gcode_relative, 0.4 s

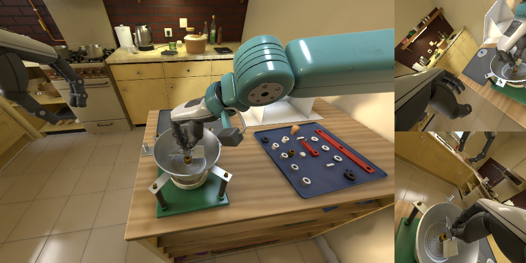R 417 36 1043, 4 7 -100, 47 88 8, 1, tips 15 38 124, 24 52 125, 6 57 125. L 382 244 1163, 0 -1 -100, -99 14 0, 35, tips 15 -22 124, 24 -72 125, 6 -72 125. Base. Camera 180 3 1299, 74 2 -67, 3 -100 0

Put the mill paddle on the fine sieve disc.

T1 G91 G1 X0.0 Y0.1 Z-3.7 A-0.3 B0.3 C0.5 S0.0
